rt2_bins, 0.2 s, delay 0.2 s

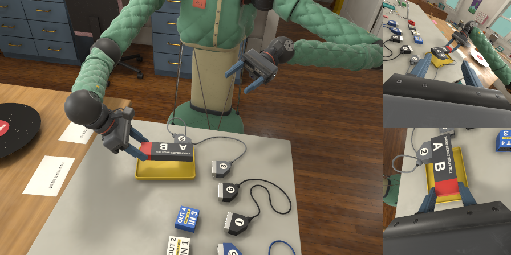R 996 25 77, -25 60 -76, 94 34 -5, 50. L 752 241 199, 83 -52 -18, -48 -85 23, 70. Camera 1565 314 715, -73 -19 -66, -28 96 3

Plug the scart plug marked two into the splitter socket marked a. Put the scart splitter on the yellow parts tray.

0 129 127 118 128 128 128 164 128 128 128 128 128 128 93
